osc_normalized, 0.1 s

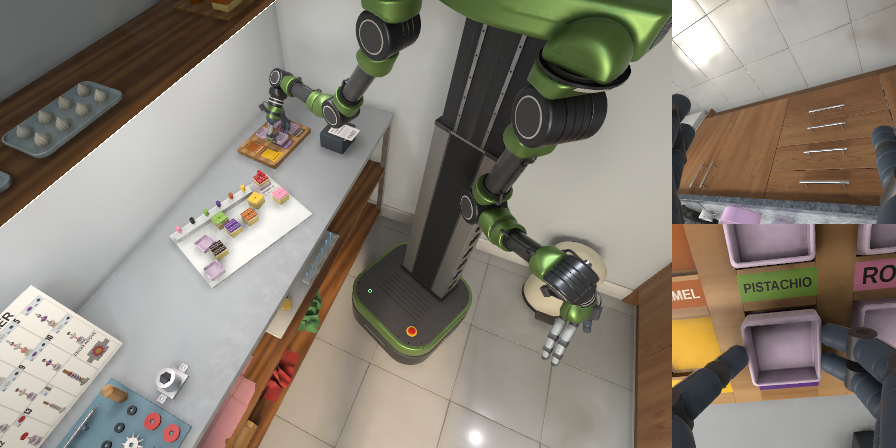R 155 -721 53, 0 0 -100, -96 -30 0, 51, tips 0 -34 145, 12 33 146, -12 34 146. L 174 520 215, 21 37 -90, -97 16 -16, 126, tips 0 75 145, 12 -74 147, -12 -74 147. Base. Camera 773 397 1119, -37 -46 -81, -75 66 -3

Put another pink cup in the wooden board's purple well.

[0.004, 0.002, -0.013, 0.000, 0.000, 0.000, 0.43, 0.000, 0.000, 0.000, 0.000, 0.000, 0.000, 0.000, 0.000, 0.000, 0.000, 0.000, 0.000, 0.000, 0.000, 0.000, -1.00, 0.000, 0.000, 0.000, 0.000, 0.000, 0.000, 0.000, 0.000, 0.000, 0.000, 0.000, 0.000]
